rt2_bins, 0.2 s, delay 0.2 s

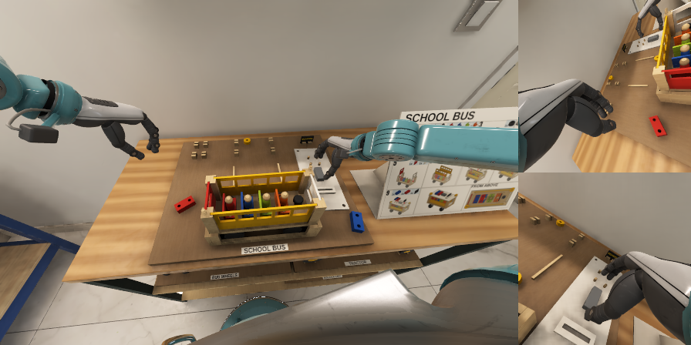R 451 -322 79, 8 22 -97, 97 -24 2, 74, tips 15 2 124, 24 91 126, 6 91 125. L 507 146 214, 1 0 -100, -65 76 -1, 14, tips 15 -32 125, 24 -62 126, 6 -61 125. Base. Head -16 50. Camera 151 -22 485, 62 -18 -77, -28 -96 0

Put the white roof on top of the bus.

0 128 128 125 128 128 128 65 128 130 128 128 127 128 128 126 128 128 128 128 128 128 128 217 128 128 128 128 128 128 128 128 128 128 128 128 128 128
